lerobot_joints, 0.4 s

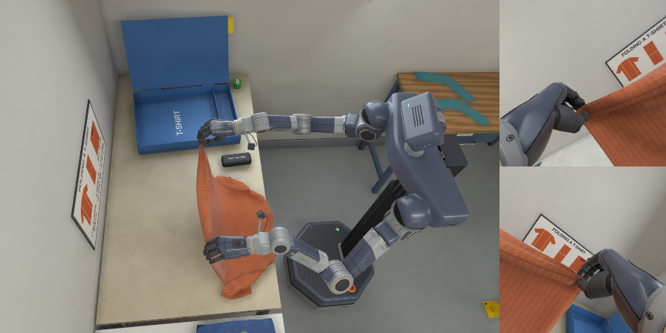R joints 26 64 -44 75 16 -51 27, 753 -204 1198, 62 0 -79, 79 1 62, 0, tips 18 45 122, 21 62 126, 3 60 126, -12 53 122, -28 55 109. L joints 28 61 -37 75 18 -51 18, 749 245 1198, 62 0 -78, -78 0 -62, 0, tips 16 -45 121, 20 -61 126, 4 -59 125, -12 -55 122, -28 -57 110. Torso joints 648. Base. Camera 790 703 2462, -14 -52 -84, -99 11 10
{"right_j1.pos": 26.3, "right_j2.pos": 64.4, "right_j3.pos": -43.7, "right_j4.pos": 74.9, "right_j5.pos": 15.8, "right_j6.pos": -51.4, "right_j7.pos": 26.7, "right_grip.pos": 0, "right_thumb_x.pos": 17.5, "right_thumb_y.pos": 45.3, "right_thumb_z.pos": 121.6, "right_index_x.pos": 21.4, "right_index_y.pos": 61.7, "right_index_z.pos": 126.3, "right_middle_x.pos": 3.0, "right_middle_y.pos": 59.7, "right_middle_z.pos": 126.2, "right_ring_x.pos": -12.0, "right_ring_y.pos": 53.0, "right_ring_z.pos": 121.6, "right_little_x.pos": -27.8, "right_little_y.pos": 54.5, "right_little_z.pos": 109.2, "left_j1.pos": 27.8, "left_j2.pos": 61.5, "left_j3.pos": -37.0, "left_j4.pos": 75.4, "left_j5.pos": 18.1, "left_j6.pos": -51.0, "left_j7.pos": 18.3, "left_grip.pos": 0, "left_thumb_x.pos": 16.3, "left_thumb_y.pos": -45.4, "left_thumb_z.pos": 121.0, "left_index_x.pos": 19.6, "left_index_y.pos": -61.5, "left_index_z.pos": 125.5, "left_middle_x.pos": 4.4, "left_middle_y.pos": -59.2, "left_middle_z.pos": 124.9, "left_ring_x.pos": -12.0, "left_ring_y.pos": -54.7, "left_ring_z.pos": 121.6, "left_little_x.pos": -27.7, "left_little_y.pos": -56.7, "left_little_z.pos": 109.6, "t1.pos": 648.1, "forward.pos": 0.0, "left.pos": 0.0, "turn_left.pos": 0.0}

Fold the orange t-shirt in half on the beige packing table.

{"right_j1.pos": 27.7, "right_j2.pos": 62.4, "right_j3.pos": -43.8, "right_j4.pos": 79.4, "right_j5.pos": 15.1, "right_j6.pos": -53.7, "right_j7.pos": 26.9, "right_grip.pos": 0, "right_thumb_x.pos": 19.0, "right_thumb_y.pos": 67.3, "right_thumb_z.pos": 110.1, "right_index_x.pos": 19.9, "right_index_y.pos": 41.7, "right_index_z.pos": 118.4, "right_middle_x.pos": 4.2, "right_middle_y.pos": 50.5, "right_middle_z.pos": 121.8, "right_ring_x.pos": -12.1, "right_ring_y.pos": 53.4, "right_ring_z.pos": 121.7, "right_little_x.pos": -27.7, "right_little_y.pos": 54.5, "right_little_z.pos": 109.2, "left_j1.pos": 29.7, "left_j2.pos": 60.1, "left_j3.pos": -38.1, "left_j4.pos": 79.7, "left_j5.pos": 18.3, "left_j6.pos": -53.6, "left_j7.pos": 19.1, "left_grip.pos": 0, "left_thumb_x.pos": 18.6, "left_thumb_y.pos": -65.4, "left_thumb_z.pos": 111.0, "left_index_x.pos": 19.7, "left_index_y.pos": -43.4, "left_index_z.pos": 118.6, "left_middle_x.pos": 4.4, "left_middle_y.pos": -51.8, "left_middle_z.pos": 121.4, "left_ring_x.pos": -12.1, "left_ring_y.pos": -54.6, "left_ring_z.pos": 121.6, "left_little_x.pos": -27.6, "left_little_y.pos": -57.1, "left_little_z.pos": 109.6, "t1.pos": 649.0, "forward.pos": 14.6, "left.pos": -0.8, "turn_left.pos": 0.0}
